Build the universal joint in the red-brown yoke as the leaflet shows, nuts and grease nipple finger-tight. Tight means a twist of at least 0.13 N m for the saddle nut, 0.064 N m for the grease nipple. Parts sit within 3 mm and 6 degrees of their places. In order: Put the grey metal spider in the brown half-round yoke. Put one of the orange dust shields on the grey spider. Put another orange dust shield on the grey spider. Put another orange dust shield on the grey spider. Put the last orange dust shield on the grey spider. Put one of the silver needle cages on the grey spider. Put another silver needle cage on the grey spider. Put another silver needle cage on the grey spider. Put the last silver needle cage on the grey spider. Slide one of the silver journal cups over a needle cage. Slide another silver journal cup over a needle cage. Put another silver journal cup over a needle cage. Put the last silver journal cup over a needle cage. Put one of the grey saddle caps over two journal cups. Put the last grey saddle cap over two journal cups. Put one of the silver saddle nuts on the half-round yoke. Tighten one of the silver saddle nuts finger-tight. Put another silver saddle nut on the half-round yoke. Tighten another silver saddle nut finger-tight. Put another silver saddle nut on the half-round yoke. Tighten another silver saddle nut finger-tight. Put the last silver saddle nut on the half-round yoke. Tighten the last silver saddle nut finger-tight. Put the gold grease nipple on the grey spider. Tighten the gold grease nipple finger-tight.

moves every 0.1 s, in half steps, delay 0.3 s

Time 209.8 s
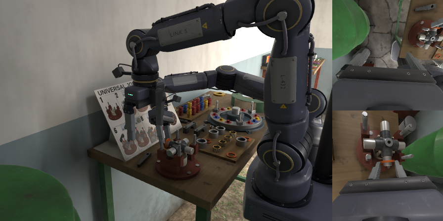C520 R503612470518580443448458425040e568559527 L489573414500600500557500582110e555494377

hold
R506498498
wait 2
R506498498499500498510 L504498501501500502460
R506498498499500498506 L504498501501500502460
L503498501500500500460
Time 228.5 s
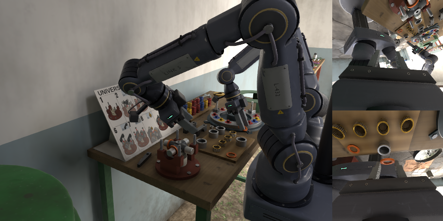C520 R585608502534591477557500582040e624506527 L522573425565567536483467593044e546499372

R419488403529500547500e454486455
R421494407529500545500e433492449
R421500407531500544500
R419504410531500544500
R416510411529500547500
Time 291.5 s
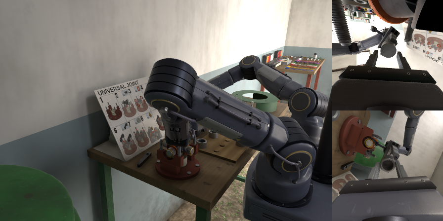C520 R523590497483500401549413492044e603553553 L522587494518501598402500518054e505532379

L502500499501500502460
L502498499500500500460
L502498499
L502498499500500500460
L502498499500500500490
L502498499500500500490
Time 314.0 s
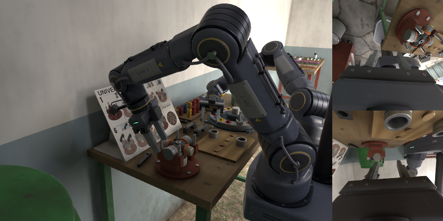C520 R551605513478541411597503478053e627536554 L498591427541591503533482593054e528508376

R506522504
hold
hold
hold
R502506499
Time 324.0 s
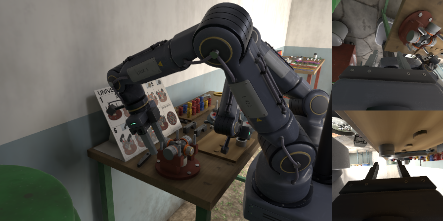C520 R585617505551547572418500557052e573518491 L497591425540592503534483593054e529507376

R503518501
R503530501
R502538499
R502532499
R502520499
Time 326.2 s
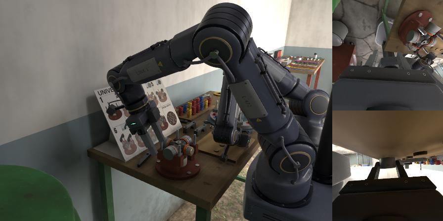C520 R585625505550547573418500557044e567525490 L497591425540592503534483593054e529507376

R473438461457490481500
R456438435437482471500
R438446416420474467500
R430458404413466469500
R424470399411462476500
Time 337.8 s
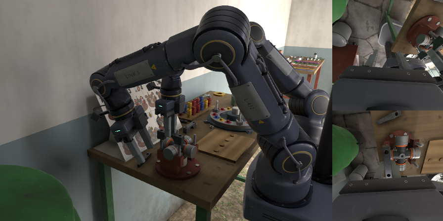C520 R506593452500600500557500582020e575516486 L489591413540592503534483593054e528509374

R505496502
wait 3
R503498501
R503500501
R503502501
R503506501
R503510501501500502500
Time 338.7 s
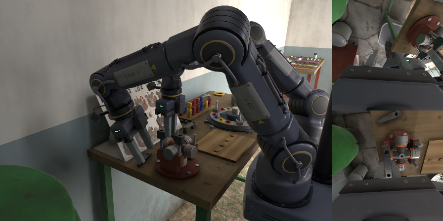C520 R507593452500600500557500582020e575515486 L489591413540592503534483593054e528509374

R503514501
R503518501
R504522501
R504526501
R503526501
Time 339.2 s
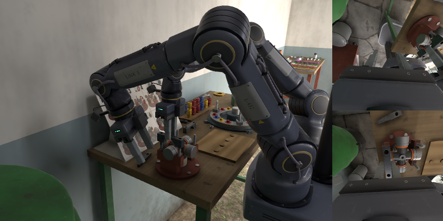C520 R506596452500600500557500582020e574516487 L489591413540592503534483593054e528509374

R503524501
R503518501
R504512501
R503506501
hold
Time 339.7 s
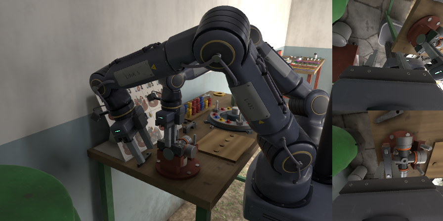C520 R506604452500600500557500582020e573518487 L489591413540592503534483593054e528509374

hold
R503500501500500500512
hold
hold
hold
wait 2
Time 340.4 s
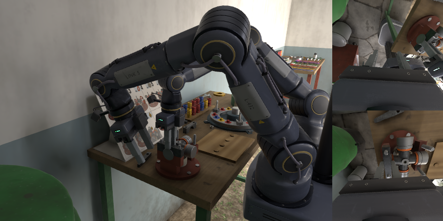C520 R506605452500600500557500582020e572518487 L489591413540592503534483593054e528509374

R504496499
R504490499
R503476503500502500500
R506458511500506500500
R512450534500516500500
R521452565500532500500
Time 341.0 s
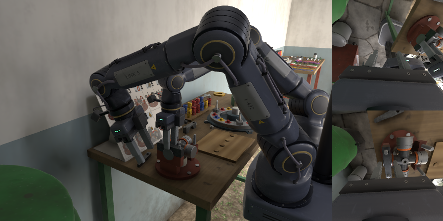C520 R507604452500600500557500582032e572518487 L489591413540592503534483593054e528509374

R528470598500546500500
R534488620500554500500
R537506629500556500500
R538514633500558500500e541484557
R537518629500556500500
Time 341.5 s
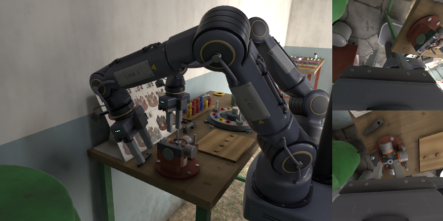C520 R511594468500600500576500565032e580512492 L489591413540592503534483593054e528509374

R538522631500558500500
R538526631500558500500
R536528627500556500500
R536530627500558500500
R536534627502558499500
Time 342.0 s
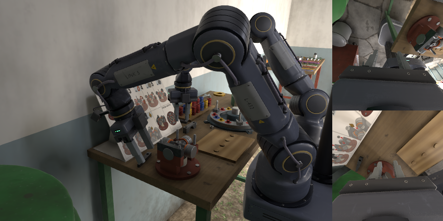C520 R520599501500600500598500519032e591507506 L489591413540592503534483593054e528509374

R535540623502556499500
R534548621500556500500
R532554608500552500500
R526558584500544500500
R516550552501528502500e488530527
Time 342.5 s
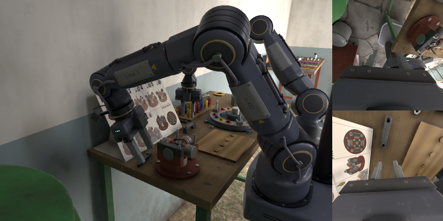C520 R529608534500600500595500468032e594509515 L489591413540592503534483593054e528509373

R509536526503516501500e492522520
R503518508e494512508
Re494504502
R502500499
hold
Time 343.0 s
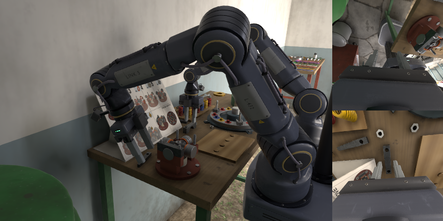C520 R533621549500600500582500443032e592517523 L489591414540592503534483593054e528509373

hold
hold
hold
R501498497
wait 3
R503504501
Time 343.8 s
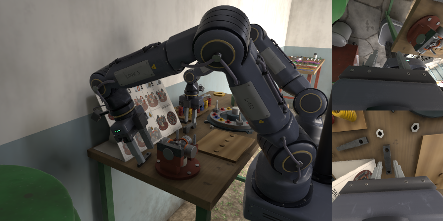C520 R533621549500600500582500443032e592517523 L489591414540592503534483593054e528509373

R502510499
R502520499
R502524499
R503518501
R503510501
hold
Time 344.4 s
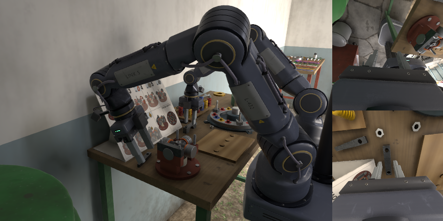C520 R533623549500600500582500443032e591518523 L489591413540592503534483593054e528509373

hold
hold
R502498499498500501468
hold
hold
hold
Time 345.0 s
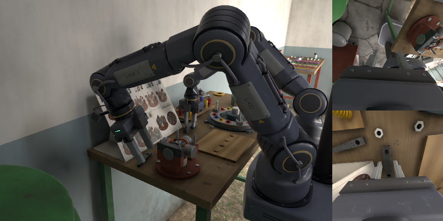C520 R533626549500600500582500443032e590519524 L489591413540592503534483593054e528509373

hold
hold
R502494499
R502486499
R501470496500498500500
R501452491500492500500
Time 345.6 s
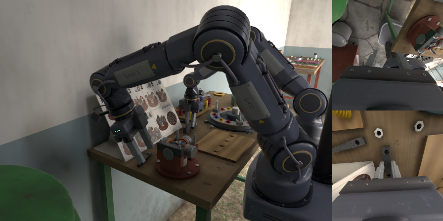C520 R533626549500600500582500443020e590519524 L489591414540592503534483593054e528509373

R497432473501480502500
R495422449500462500500
R490422423500448500500
R490432406502438499500
R487438392500434500500
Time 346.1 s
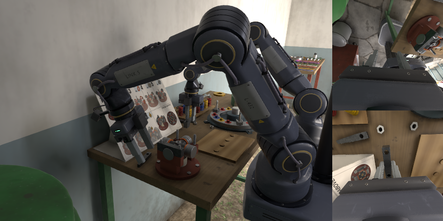C520 R532615546499600500587500451020e593515522 L489591414540592502534483593054e528509373

R486442388500434500500
R485446385500434500500
R486448382500432500500
R485454380498432501500
R487458384498436501500
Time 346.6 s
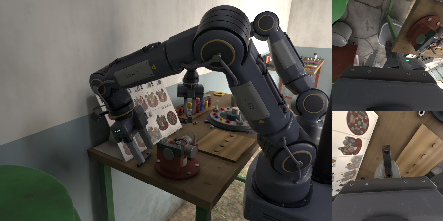C520 R528599520500600500600500505020e599506514 L489591413540592503534483593054e528509373

R486466382500436500500
R486476382500434500500e470508475
R485492393500440500500
R491512420500454500500
R495522449498470501500
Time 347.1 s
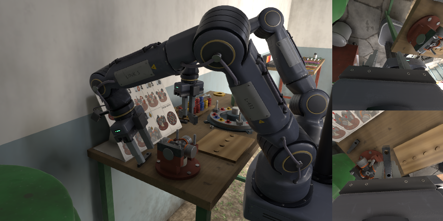C520 R524589489500600500579500561020e597503505 L489591413540592503534483593054e528509374

R500520475498484501500
R502510495
hold
hold
hold
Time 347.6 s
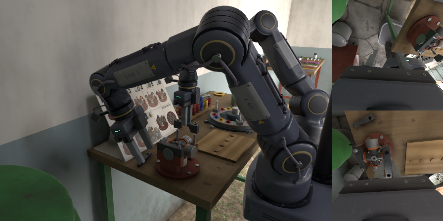C520 R521593474500600500557500582020e590506501 L489591413540592503534483593054e528509374

R503498501
R503500501
R503504501
R503506501
R503510501
R503514501
R503518501
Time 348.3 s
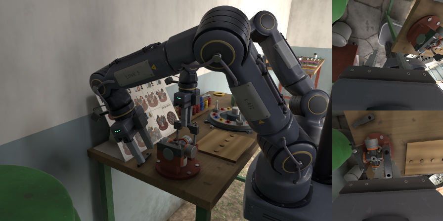C520 R522594474500600499557500582020e590506501 L489591413540592503534483593054e528509374

R503522501500500500500
R502526499
R502528499
R504524501
R504518501
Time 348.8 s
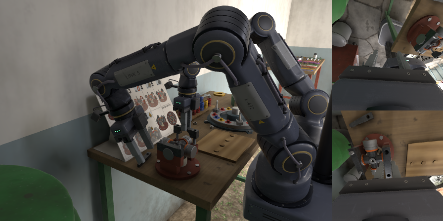C520 R521598474500600499558500582020e588508501 L489591413540592503534483593054e528509374

R503512501
R503506501
hold
hold
R502502499500500500510
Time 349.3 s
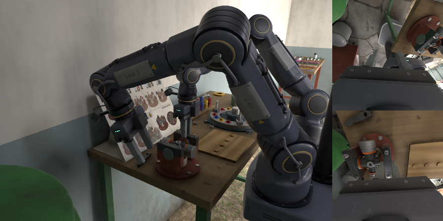C520 R521605474500600500558500582020e586509501 L489591413540592503534483593054e528509374

R502502499500500500509
hold
hold
R503494501
R504490501
R504480501
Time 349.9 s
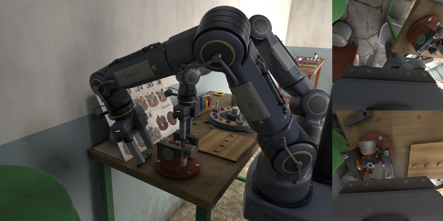C520 R521605474501600500558500582029e585510501 L489591413540592503534483593054e528509374

R504466501
R503460501
R502466499
R502480499
R502490499
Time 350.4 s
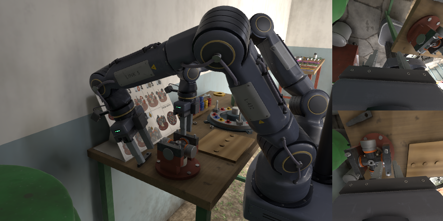C520 R522600474500600500557500582029e587508501 L489591413540592503534483593054e528509374

R503496501
hold
hold
B500496500
B502486500
B504470501
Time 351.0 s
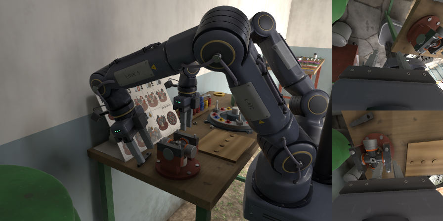C520 R521597474500600500557500582029e588507501 L489591413540592503534483593054e528509374

B506456501
B507446501
B508441501
B508442501
B508447501
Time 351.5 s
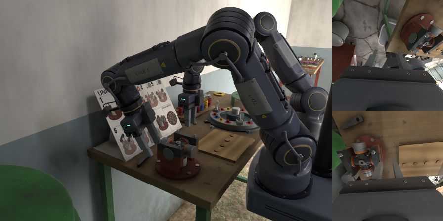C520 R528597486501600500557500582029e594507511 L495591425540592503534483593054e533509383

B506459500
B504473500
hold
hold
hold
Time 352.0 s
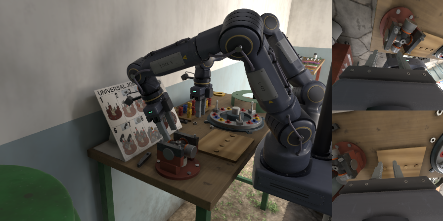C520 R540597510500600499557500582029e606507535 L508591449540592502533483593054e546509407

hold
hold
hold
hold
hold
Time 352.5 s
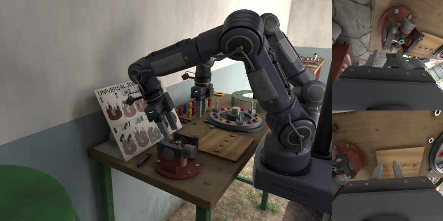C520 R540597510501600500557500582029e607507537 L508591449540592503533483593054e547509409

R500496519500500500495
R498494541
R491492577501500504500
R489492606504500505500
R484496624505500507500
R481502634506500511500
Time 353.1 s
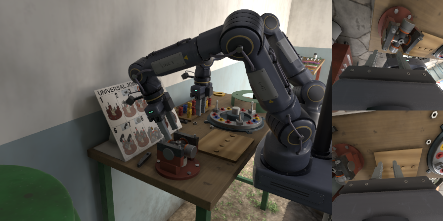C520 R540596514501600500557500582029e608507539 L508591449540592503533483593054e547509410

R480506636508500512500
R480508636508500512500
R479512633508498512500
R477516633508500512500
R474518632508500512500
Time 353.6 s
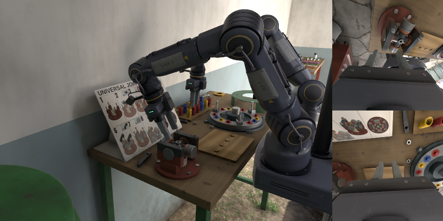C520 R535596544494600504557500582024e612509549 L508591449540592503533483593054e547509410

R472522631508500512500
R470526625508500512500
R468534626508500512500
R464542619507500508500
R460550610505500507500
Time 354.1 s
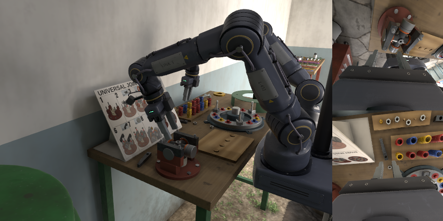C520 R528601578484598510557500582024e611516559 L508591449540592503533483593054e547509409

R459558587504500505500
R463560562
R473556533
R486548514
R495534504
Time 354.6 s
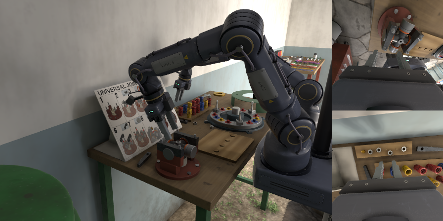C520 R519613608478596515557500582024e602535569 L508591449540592503533483593054e547509409

R499518503
R500508500
hold
hold
hold
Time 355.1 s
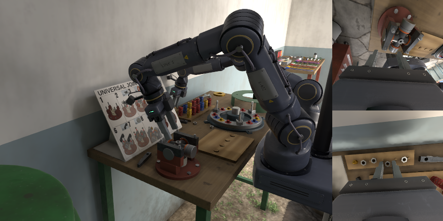C520 R515623613477596516557500582024e597547570 L508591449540592503533483593054e547509409

R504502499
R503508497
R504514499
R503516497
R504514499
R504508499
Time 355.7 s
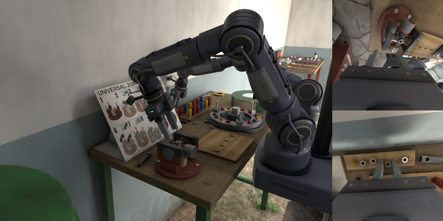C520 R515625612477596516557500582024e596547570 L508591449540592503533483593054e547509409

hold
hold
hold
R502498499500500500476
hold
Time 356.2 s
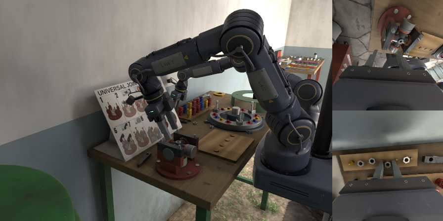C520 R515628612477596516557500582024e596548571 L508591449540592503533483593054e547509409

hold
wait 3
R502496499 L508496493499500504500
R502490499 L516494479499498509500
R504474499 L531490455497494520500
R506456498e510486503 L546484426496492531500
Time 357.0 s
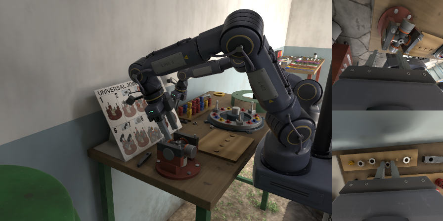C520 R515628612478596516557500582016e596548571 L508591449540592503533483593054e547509409

R513438489 L560478407495492540500
R525428481 L563478403495490540500
R532420457 L555482417496490536500
R532424429 L540486439497494527500
R524436400498498501500 L522492467497496516500
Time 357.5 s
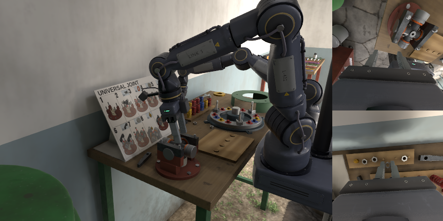C520 R516620611478596516557500582016e598544571 L516588436520598502532492595054e570497407

R513446381497494499500 L509496484
R502458374499488498500
R495464370499482498500
R491468367499480498500
R489472366499480498500
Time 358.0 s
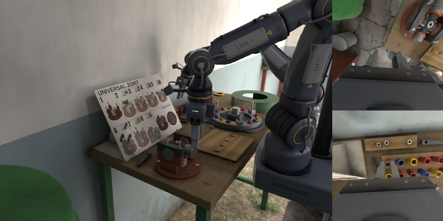C520 R522603592477596515555500583016e608523564 L525586422500600500527500596054e594491413

R487474367499480498500
R485478367497480499500
R481480369498480501500e480494462
R480482365498480501500
R480484371500480500500
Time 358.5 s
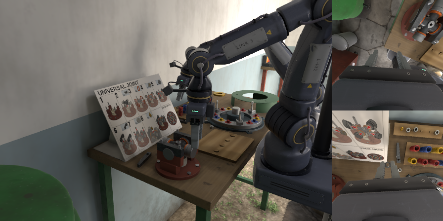C520 R519595558476596511541499591016e607514552 L525586422500600500527500596054e594491413

R479484369500480500500
R478486366500480500500
R477488368499480503500
R476490366499478503500
R475494369499478503500
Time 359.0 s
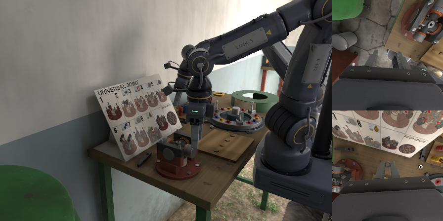C520 R513591524475597506524500597016e601513540 L525586422500600500527500596054e594491413

R474496365499480503500
R474500367501482502500
R475504369501484502500
R475514375500486500500
R478526389498492501500
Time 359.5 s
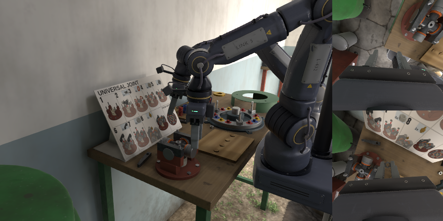C520 R506589490473596501506500600016e591518523 L525586422500600500527500596054e594491413

R483538415499496503500
R490538446
R496526476
R500512494
hold
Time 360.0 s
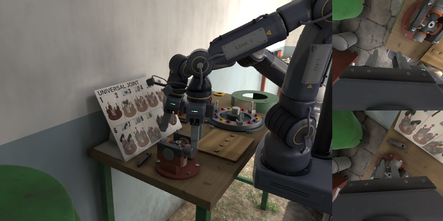C520 R499594460473596499496500600016e583531501 L525586422500600500527500596054e594491413

R503500501
hold
hold
hold
R503500501
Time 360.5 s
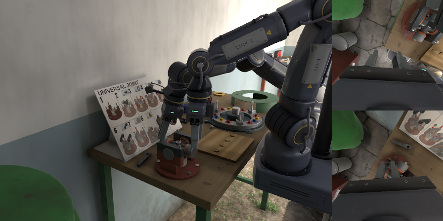C520 R498598457472596499496500600016e581534499 L525586422500600500527500596054e594491413

R503502503501500497500
R503504503
R503504501
R503506501
R503506501
R503508501
hold
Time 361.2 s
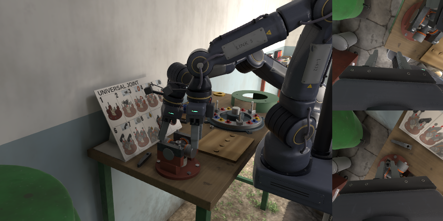C520 R498599457473596499496500600016e581535498 L525586422500600500527500596054e594491413

R503502501
hold
hold
R502502499500500500511 L503498501500500500471
hold
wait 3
